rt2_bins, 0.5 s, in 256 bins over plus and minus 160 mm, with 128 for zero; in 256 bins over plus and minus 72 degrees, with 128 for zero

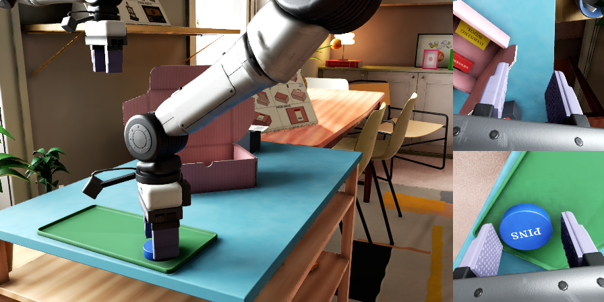R -75 -204 27, 0 0 -100, 86 51 0, 69. L 276 47 277, 0 0 -100, 53 85 0, 45. Base. Camera -698 -441 341, 95 20 -25, 20 -98 0

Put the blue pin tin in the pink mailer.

0 127 128 126 128 128 128 79 128 128 128 128 128 128 133 128 128 128
